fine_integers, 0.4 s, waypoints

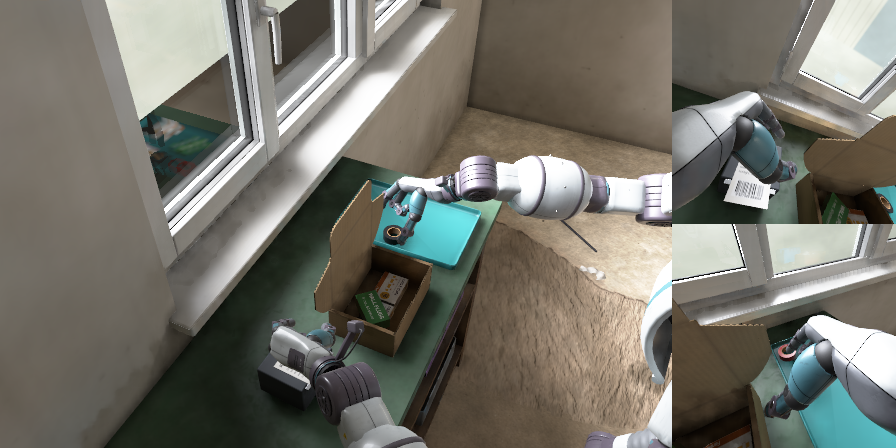R 712 -212 861, 33 51 -79, 84 -54 0, 67, tips 22 -2 154, 21 117 155, 9 54 92. L 683 198 924, 29 -78 -56, -93 -36 0, 32, tips 22 -22 153, 21 -94 154, 8 -54 93. Camera 230 791 1886, 40 -62 -68, -85 -52 -2
71210,-21218,86147,-23817,-13047,-8072,6705,2173,-178,15357,2146,11740,15464,872,5393,9240,68262,19818,92379,19631,-13474,10410,3170,2151,-2202,15303,2142,-9404,15447,830,-5419,9329

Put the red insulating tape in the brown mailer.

81939,-26102,83021,-23399,-13556,-7968,6689,2187,-218,15359,2158,11762,15459,874,5404,9206,68279,19815,92396,19619,-13476,10411,3200,2160,-2138,15376,2175,-9357,15455,827,-5410,9330
